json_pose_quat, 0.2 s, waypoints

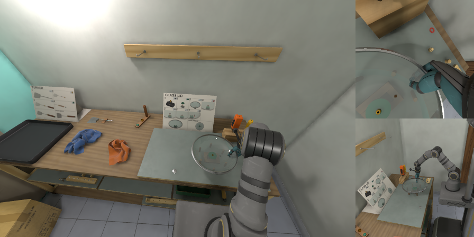R 461 -112 79, -6 66 -75, 6 -75 -66, 0, tips 12 40 102, 18 50 105, 4 50 104. Base. Camera 23 167 747, 74 8 -67, 11 -99 0
{"arm": {"position": [0.461, -0.112, 0.079], "rotation": [0.355, -0.934, -0.038, 0.015], "gripper": 0.000, "thumb": [0.012, 0.040, 0.102], "index": [0.018, 0.050, 0.105], "middle": [0.004, 0.050, 0.104]}, "base": [0.000, 0.000, 0.000]}

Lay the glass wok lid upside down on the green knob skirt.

{"arm": {"position": [0.461, -0.111, 0.078], "thumb": [0.012, 0.039, 0.102]}}
